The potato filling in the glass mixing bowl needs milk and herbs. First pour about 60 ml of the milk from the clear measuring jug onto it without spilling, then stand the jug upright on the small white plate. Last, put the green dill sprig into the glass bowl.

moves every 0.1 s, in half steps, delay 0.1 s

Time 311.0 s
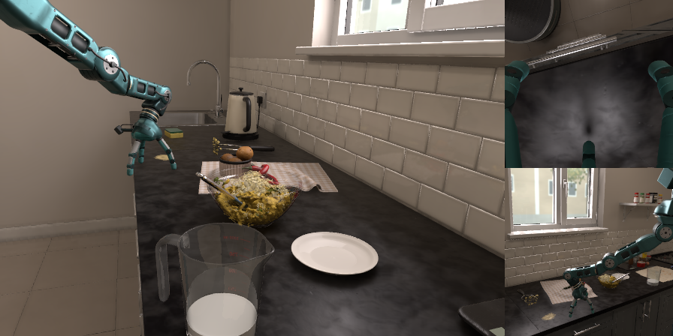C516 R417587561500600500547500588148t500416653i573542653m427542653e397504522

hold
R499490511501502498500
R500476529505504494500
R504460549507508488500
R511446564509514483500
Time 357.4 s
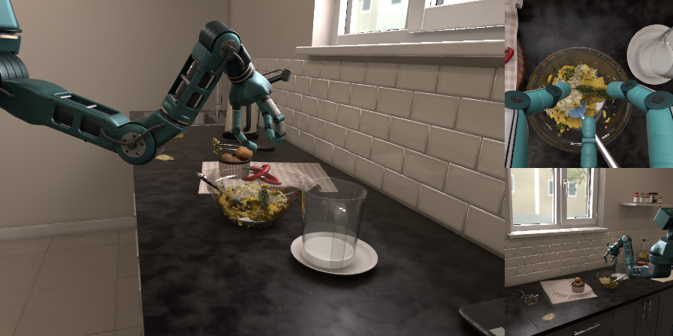C516 R510541464536593504473514405051t500466653i529517653m471517653e443541450

hold
hold
hold
hold
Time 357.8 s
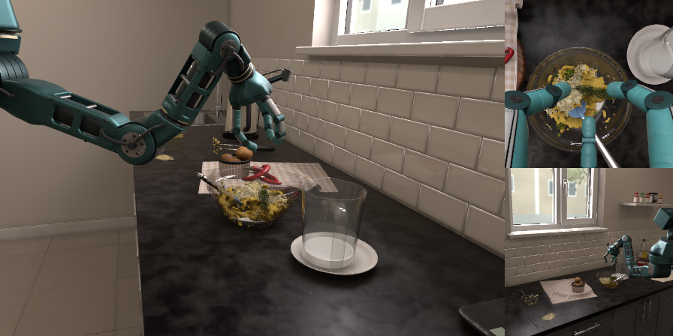C516 R510541464536593504473514405051t500466653i529517653m471517653e443541450

hold
hold
hold
hold
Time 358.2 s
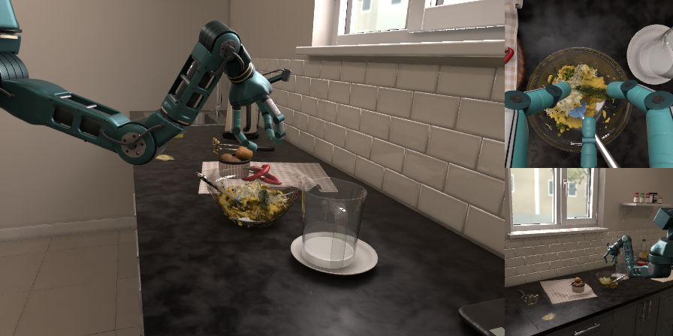C516 R510541464536593504473514405051t500466653i529517653m471517653e443541450

hold
hold
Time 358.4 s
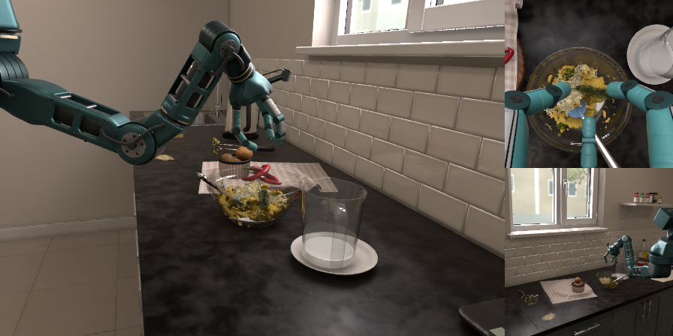C516 R510541464536593504473514405051t500466653i529517653m471517653e443541450

hold
hold
hold
hold
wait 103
done
